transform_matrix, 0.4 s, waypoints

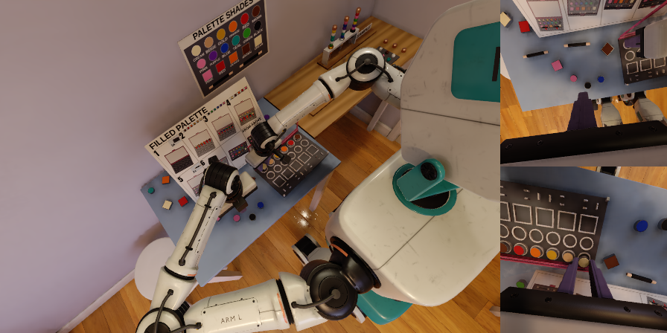R 459 99 46, 14 1 -99, -10 100 0, 25. L 341 271 152, 0 0 -100, 0 -100 0, 0. Base. Camera 115 289 857, 41 -16 -90, -60 -79 -13
right matrix: -0.985 -0.098 0.139 0.459 -0.097 0.995 0.009 0.099 -0.140 -0.005 -0.990 0.046; gripper: 0.025
left matrix: 1.000 0.002 0.003 0.341 0.002 -1.000 -0.001 0.271 0.003 0.001 -1.000 0.152; gripper: 0.000
base: 0.000 0.000 0.000

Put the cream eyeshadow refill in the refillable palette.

right matrix: -0.985 -0.101 0.141 0.460 -0.100 0.995 0.011 0.099 -0.142 -0.003 -0.990 0.043; gripper: 0.021
left matrix: 1.000 0.002 0.003 0.341 0.002 -1.000 -0.002 0.271 0.003 0.002 -1.000 0.152
base: 0.000 0.000 0.001
